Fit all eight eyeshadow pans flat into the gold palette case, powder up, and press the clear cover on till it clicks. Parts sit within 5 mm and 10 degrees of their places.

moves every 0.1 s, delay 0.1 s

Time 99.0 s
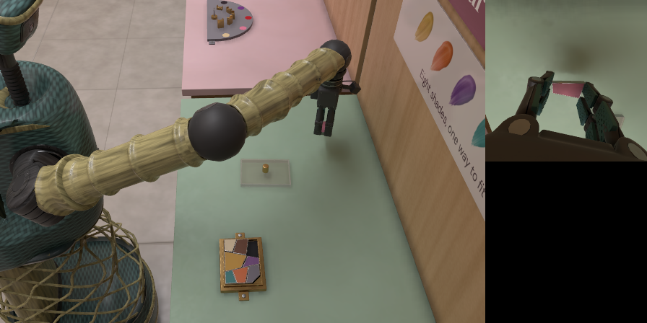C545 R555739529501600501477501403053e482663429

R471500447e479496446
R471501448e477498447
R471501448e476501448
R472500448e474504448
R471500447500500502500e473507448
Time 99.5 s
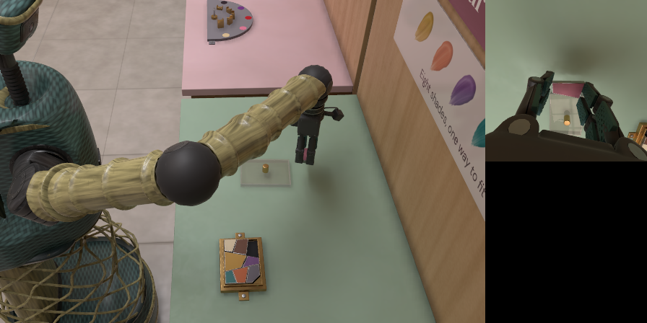C545 R541739502501600500478501402053e472662404

R471500447e471510448
R471501447e469513449
R471501448e467517450
R471500448499499501500e466520451
R471500447e465525452
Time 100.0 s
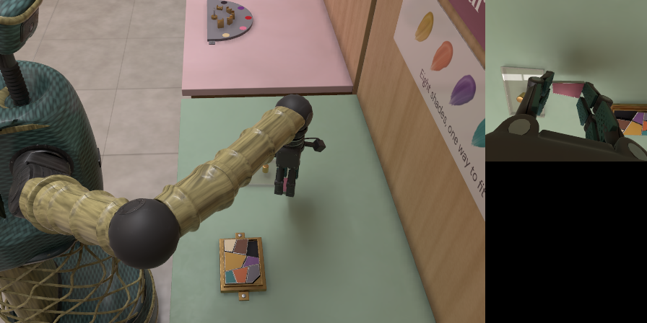C545 R524739470500600501478501402053e452671370

R471501447e463529453
R471502449e464535456
R474506453e467539460
R477510458e471541466
R483515470
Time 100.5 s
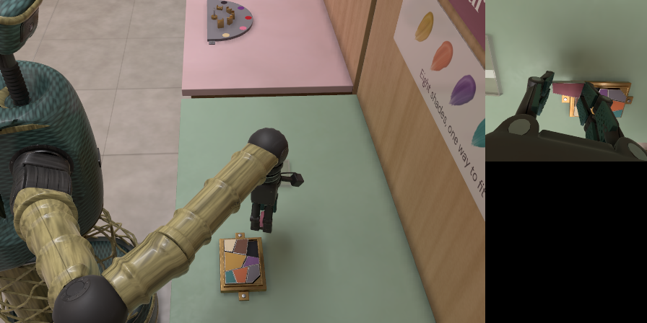C545 R511740445501600501479501402053e436687349

R489517480
R495513490
R498508497
hold
hold
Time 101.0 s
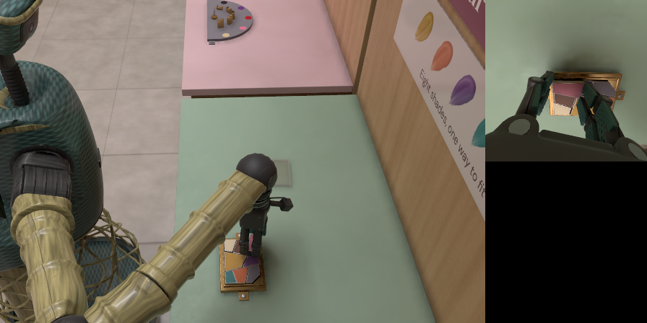C545 R505748435500600500479500402053e429699342

R499500500
hold
hold
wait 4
R500501502
R500502503
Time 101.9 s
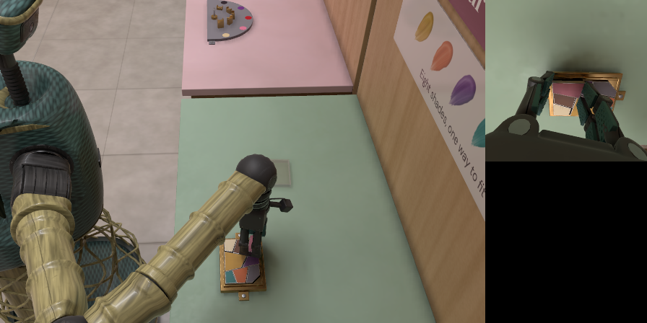C545 R505748435500600500479500402053e429699341

R500503502
R500504501
R498503500
R497501499
R498501499
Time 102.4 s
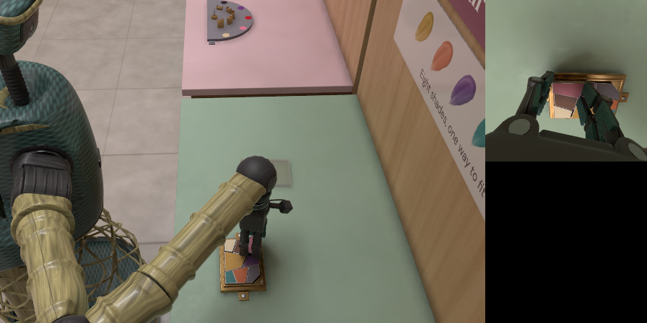C545 R505750435500600500479500402053e430699341

R499502500
R499502501
R499501501
hold
hold
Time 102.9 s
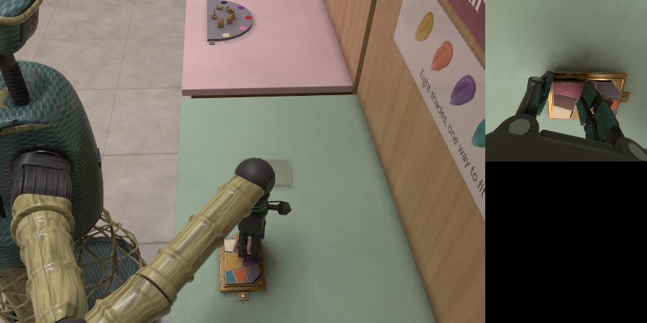C545 R504751435500600500479500402053e429700341

R500500501500500500510
R500500501500500500506
hold
hold
R499499500
